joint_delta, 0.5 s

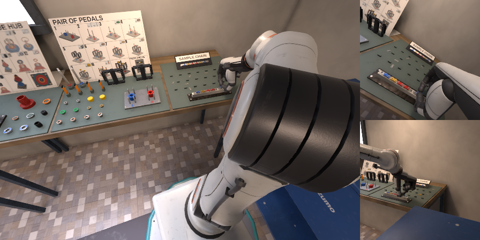R joints 46 -7 116 22 51 -70, 485 -289 33, 5 4 -100, 99 -16 4, 0, tips 24 55 155, 26 77 157, 9 62 97, -14 59 85, -30 55 77. Torso joints 251. Base. Camera 11 109 510, 59 -21 -78, -36 -93 -1

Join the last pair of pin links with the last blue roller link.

R501501494495506502500t501503498i500498499m500499501r500500500l501500500 B500500500
